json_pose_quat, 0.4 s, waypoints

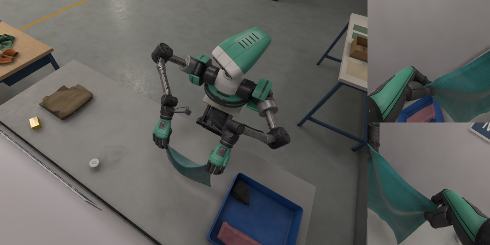R 620 -95 320, 17 17 -97, 97 15 20, 0, tips 17 44 122, 21 59 125, 4 56 124, -13 54 122, -27 56 110. L 634 147 355, 27 0 -96, -96 1 -27, 0, tips 17 -42 126, 23 -56 127, 4 -47 126, -13 -47 121, -28 -49 110. Base. Camera 978 168 1161, -51 -25 -82, -50 86 5
{"right": {"position": [0.620, -0.095, 0.320], "rotation": [0.008, 0.640, 0.759, 0.122], "gripper": 0.000, "thumb": [0.017, 0.044, 0.122], "index": [0.021, 0.059, 0.125], "middle": [0.004, 0.056, 0.124], "ring": [-0.013, 0.054, 0.122], "little": [-0.027, 0.056, 0.110]}, "left": {"position": [0.634, 0.147, 0.355], "rotation": [0.096, -0.697, 0.703, -0.098], "gripper": 0.000, "thumb": [0.017, -0.042, 0.126], "index": [0.023, -0.056, 0.127], "middle": [0.004, -0.047, 0.126], "ring": [-0.013, -0.047, 0.121], "little": [-0.028, -0.049, 0.110]}, "base": [0.000, 0.000, 0.000]}

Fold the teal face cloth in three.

{"right": {"position": [0.639, -0.099, 0.349], "rotation": [0.078, 0.689, 0.713, 0.098], "thumb": [0.018, 0.056, 0.117], "index": [0.020, 0.050, 0.122], "middle": [0.005, 0.053, 0.123], "little": [-0.027, 0.057, 0.110]}, "left": {"position": [0.644, 0.148, 0.352], "rotation": [0.097, -0.704, 0.697, -0.097], "thumb": [0.017, -0.069, 0.116], "index": [0.020, -0.037, 0.120], "middle": [0.004, -0.041, 0.122], "ring": [-0.013, -0.046, 0.121]}}
